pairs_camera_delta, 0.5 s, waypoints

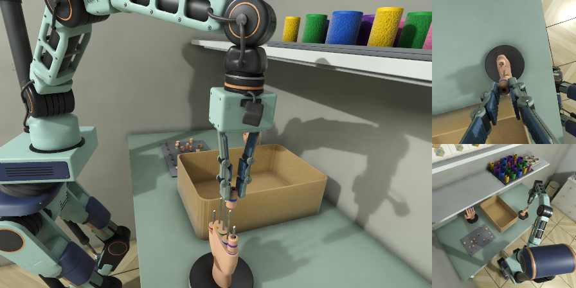R 33 81 471, -6 92 39, -94 8 -33, 19. Base. Camera 531, 6 -92 -39

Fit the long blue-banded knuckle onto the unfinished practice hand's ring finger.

position x=-3 y=+29 z=+13 rotation rx=+1.0 ry=+0.8 rz=-1.7 grip=-19
